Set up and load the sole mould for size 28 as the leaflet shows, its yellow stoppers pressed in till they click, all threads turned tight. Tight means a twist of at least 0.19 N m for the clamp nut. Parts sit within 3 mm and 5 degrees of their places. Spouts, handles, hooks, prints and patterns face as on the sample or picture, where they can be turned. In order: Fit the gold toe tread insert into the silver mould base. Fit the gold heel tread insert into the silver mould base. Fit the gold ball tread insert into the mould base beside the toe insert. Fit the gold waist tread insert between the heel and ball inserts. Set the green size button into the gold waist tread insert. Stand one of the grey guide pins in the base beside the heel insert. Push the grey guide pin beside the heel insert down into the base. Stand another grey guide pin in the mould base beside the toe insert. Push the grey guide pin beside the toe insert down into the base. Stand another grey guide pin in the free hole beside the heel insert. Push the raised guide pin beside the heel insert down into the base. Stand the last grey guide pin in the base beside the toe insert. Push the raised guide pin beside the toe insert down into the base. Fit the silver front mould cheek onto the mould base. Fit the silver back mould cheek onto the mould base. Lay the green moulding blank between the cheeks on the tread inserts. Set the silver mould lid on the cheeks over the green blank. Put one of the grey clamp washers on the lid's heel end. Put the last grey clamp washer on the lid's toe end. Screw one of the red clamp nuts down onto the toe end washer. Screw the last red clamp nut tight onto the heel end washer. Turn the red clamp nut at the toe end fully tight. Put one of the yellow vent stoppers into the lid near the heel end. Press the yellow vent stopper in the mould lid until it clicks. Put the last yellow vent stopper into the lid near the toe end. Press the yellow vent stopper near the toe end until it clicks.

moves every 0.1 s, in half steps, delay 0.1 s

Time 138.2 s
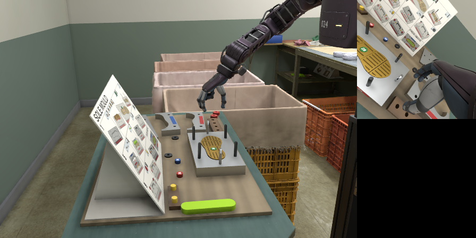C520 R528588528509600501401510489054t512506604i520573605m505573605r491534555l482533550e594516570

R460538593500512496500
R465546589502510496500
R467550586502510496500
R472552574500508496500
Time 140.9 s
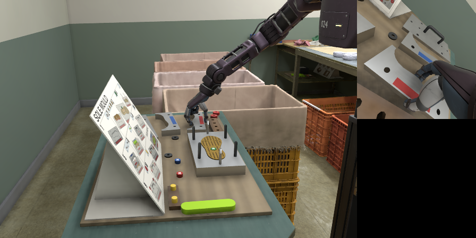C520 R518611554514599501401514501044t513510604i520569606m505565605r491534555l482533550e589527564

R500500498t502525495i499488498m500491497r500500498l500500498
Rt503539488i498481496m500484495
Rt504541485i498480496m500482494r500500497l501500498
Rt504541484i498478495m500480493l501501498
Rr500500498
Rr500500498l500500498
Rr500500498l500500498
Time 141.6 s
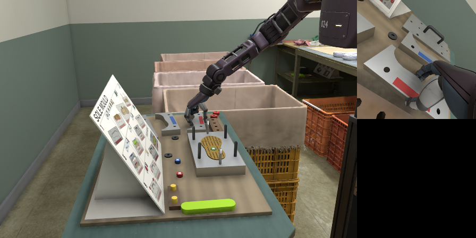C520 R518611555514599501401514501040t513513604i520568605m506565605r492534551l482534546e589527564

hold
R500496498r500500498l500500498
R500482498
R502460496
R505430486i498477495r500501498l500501499
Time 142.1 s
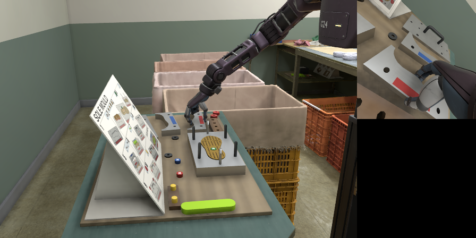C520 R518609555514599501401514501040t513514604i520568605m506565605r492534549l482534544e590525565

R514410475500498500500
R521392462
R526392448500496500500
R530406426500496500500
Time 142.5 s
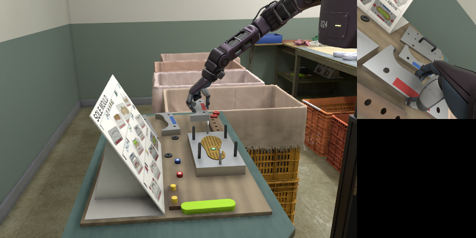C520 R521591549514599501401514500040t512514604i521568605m506565605r492535548l482535543e591509571

R532430408500496500500
R533456392
R533476386498498500500
R534492382498496500500
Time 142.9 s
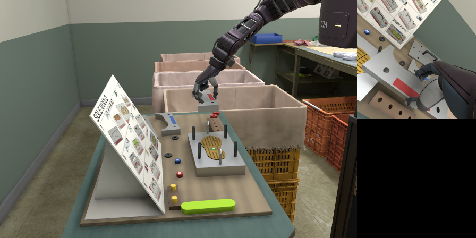C520 R527582530514599501401514498040t512514604i521568605m506565605r492535548l482535543e592509571

R532496382
R532500380t506540484m498479492r500501499l500500499
R532500384
R526498406500498500500e484574451
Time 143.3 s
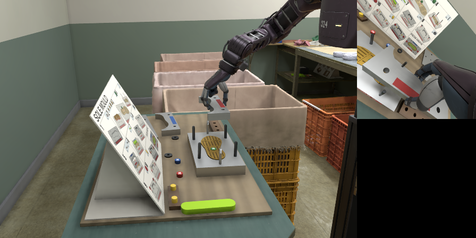C520 R533582508513599501401513497040t513514604i521568605m505565605r492536547l481535543e592531562

R518498431e477540468
R512498447e457504488
R512498449498498500500e426472500
R512500449e399446504
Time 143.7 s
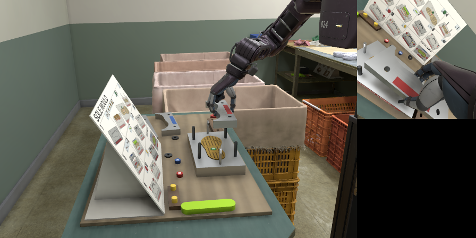C520 R536582496513599501401513495040t514514604i521568605m504564605r492536547l481535542e583535557

R510512447500498498500e386442491
R511522445e388452471
R507528460e424472472
R505526482e467490485
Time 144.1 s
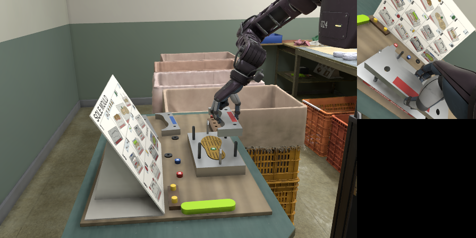C520 R537587486514599502401514495040t514514604i521568605m504564605r492536547l481535542e564526553

R504516496
hold
hold
hold
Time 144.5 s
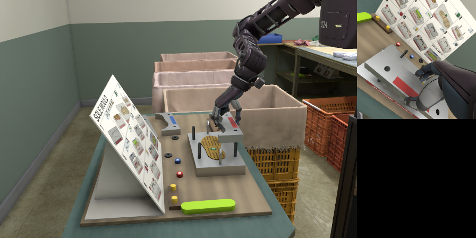C520 R538589486514599501401514495040t514514604i521568605m504564605r492536547l481535542e563527553

hold
Rt503540484m500480493
R502500498500498502500
R502508498500494502500
R502510498502494502500
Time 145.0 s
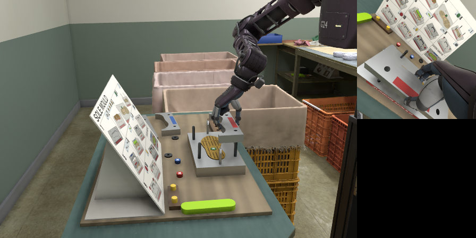C520 R538589486513599501401514494040t514514604i521568605m504564605r492536547l481535542e563527553

R500506498
hold
hold
hold
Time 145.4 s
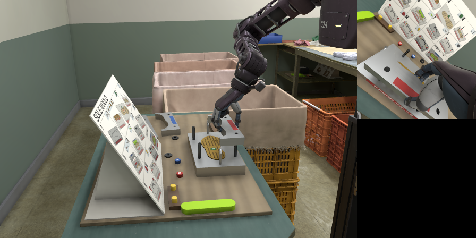C520 R538591486513599502401513492040t513514604i521568605m505565605r492536547l481535542e563527553

hold
hold
R502494498
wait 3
R502496498500502502500
hold
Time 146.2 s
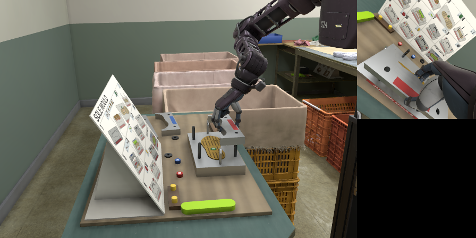C520 R538591486513599502401513492040t513514604i521568605m505565605r492536547l481535542e564527553

hold
Rt502540484i497477495
hold
hold
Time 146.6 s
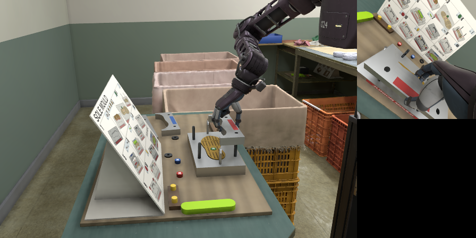C520 R538591486512599502401512492040t512514604i520568605m504565605r492536547l481535542e564528553

hold
R502498498
R502502498
R502506498
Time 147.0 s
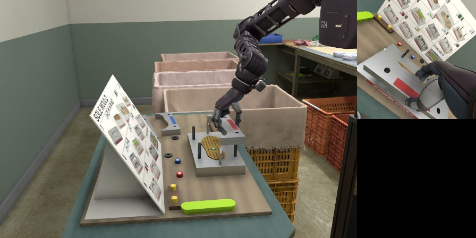C520 R538591486512599502401512492040t511514604i519568605m504565605r492536547l481535542e564528553

R500508498
R500508498
R502512498
R500496498
